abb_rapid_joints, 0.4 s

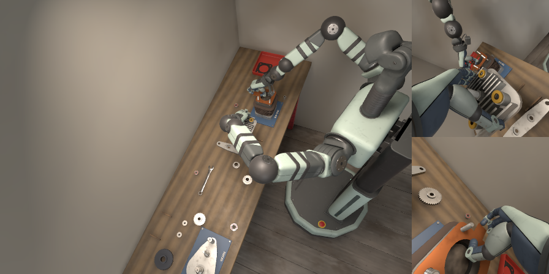R joints 121 6 43 96 29 7 -16, 556 -3 151, -4 7 -100, 95 30 -2, 22, tips 13 15 91, 14 62 92, 5 37 53, -9 36 47. L joints 147 49 26 107 23 -41 -97, 465 224 252, 0 0 -100, -24 97 0, 81, tips 13 12 102, 18 -97 99, 4 -97 100, -10 -98 98. Torso joints 775. Base. Camera 33 679 1393, 41 -24 -88, -75 -64 -18
T_ROB_R: MoveAbsJ [120.9,6.3,42.6,95.8,28.6,6.5,-15.6], vmax, fine, tool0;
T_ROB_R: g_MoveTo 21.8;
T_ROB_R: Set_thumb [13.1,15.2,91.5];
T_ROB_R: Set_index [13.6,61.7,91.9];
T_ROB_R: Set_middle [5.3,37.4,52.7];
T_ROB_R: Set_ring [-8.6,36.3,46.6];
T_ROB_L: MoveAbsJ [147.0,49.0,26.2,106.9,23.3,-40.6,-97.4], vmax, fine, tool0;
T_ROB_L: g_MoveTo 80.6;
T_ROB_L: Set_thumb [12.6,11.9,101.7];
T_ROB_L: Set_index [18.1,-96.9,98.7];
T_ROB_L: Set_middle [3.6,-96.9,100.3];
T_ROB_L: Set_ring [-9.9,-97.5,97.9];
Set_torso [774.9];
Set_base [0.0,0.0,0.0];

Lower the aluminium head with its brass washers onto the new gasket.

T_ROB_R: MoveAbsJ [118.7,6.2,41.7,95.6,27.0,8.7,-16.0], vmax, fine, tool0;
T_ROB_R: g_MoveTo 6.8;
T_ROB_R: Set_thumb [14.4,33.1,85.3];
T_ROB_R: Set_index [16.4,44.6,84.7];
T_ROB_R: Set_middle [5.3,37.5,52.7];
T_ROB_R: Set_ring [-8.6,36.3,46.4];
T_ROB_L: MoveAbsJ [147.3,49.0,26.2,107.1,23.4,-40.6,-97.3], vmax, fine, tool0;
T_ROB_L: Set_thumb [12.0,-12.1,104.6];
T_ROB_L: Set_index [17.8,-80.8,103.6];
T_ROB_L: Set_middle [3.8,-87.1,102.2];
T_ROB_L: Set_ring [-10.0,-92.6,99.8];
